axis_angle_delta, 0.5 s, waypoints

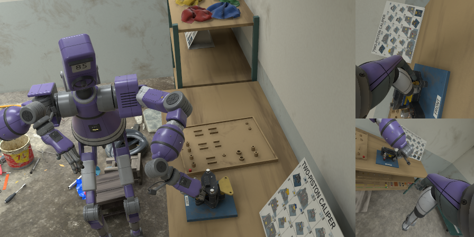R 481 -54 1089, 0 1 -100, 67 74 1, 96, tips 15 -12 123, 21 106 124, 4 106 125, -13 107 122. L 571 399 897, -37 34 -87, -62 -78 -4, 8, tips 15 -31 124, 15 -63 125, 7 -44 73, -10 -40 66. Base. Camera 1687 238 2014, -83 8 -55, 15 99 -7

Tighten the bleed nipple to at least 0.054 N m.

left position: -0.1 0.1 -0.1; rotation: 0.02 0.01 -1.00 11.7; gripper: 0.3; thumb: 0.0 -0.4 0.0; index: 0.1 0.5 0.0; middle: 0.0 0.0 0.1; ring: 0.0 0.0 0.0
base: 0.0 0.0 0.0
